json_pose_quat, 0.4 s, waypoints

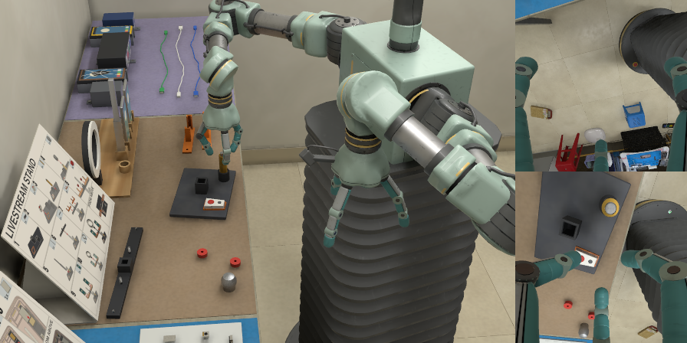R 362 -260 949, 0 0 -100, -81 59 0, 51, tips 0 -34 146, 29 17 147, -29 17 146. L 304 349 1189, 0 0 -100, 0 -100 0, 142, tips 0 82 147, 71 -41 147, -71 -41 147. Base. Camera 783 1168 1959, -28 -76 -59, -94 35 -1
{"right": {"position": [0.362, -0.260, 0.949], "rotation": [0.000, 0.452, -0.892, 0.002], "gripper": 0.051, "thumb": [0.000, -0.034, 0.146], "index": [0.029, 0.017, 0.147], "middle": [-0.029, 0.017, 0.146]}, "left": {"position": [0.304, 0.349, 1.189], "rotation": [0.001, 1.000, 0.001, -0.001], "gripper": 0.142, "thumb": [0.000, 0.082, 0.147], "index": [0.071, -0.041, 0.147], "middle": [-0.071, -0.041, 0.147]}, "base": [0.000, 0.000, 0.000]}

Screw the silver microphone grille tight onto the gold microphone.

{"right": {"position": [0.392, -0.156, 0.944], "rotation": [-0.002, 0.655, -0.755, -0.001], "gripper": 0.052, "middle": [-0.029, 0.018, 0.146]}, "left": {"position": [0.304, 0.350, 1.188], "rotation": [0.001, 1.000, 0.001, -0.002]}}
